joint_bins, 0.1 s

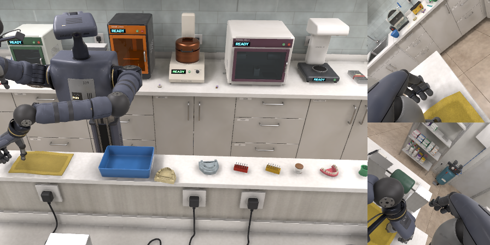R joints 129 32 -80 89 -89 100 -123, 511 -123 535, 0 0 -100, 100 0 0, 96, tips 15 -12 123, 21 106 124, 4 106 125, -13 107 122, -28 104 102. L joints 98 6 -85 68 113 -66 -32, 542 -124 289, 0 0 -100, 2 100 0, 40, tips 15 -19 124, 21 -74 125, 4 -74 125, -12 -75 122, -28 -77 109. Torso joints 772. Camera 1392 542 1026, -83 -4 -55, -5 100 0

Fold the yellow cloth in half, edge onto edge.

128 128 128 128 128 128 128 255 128 128 128 128 128 128 128 128 128 128 128 128 128 128 128 129 128 124 129 130 131 127 107 128 128 128 128 128 128 128 128 128 128 128 128 128 128 128 128
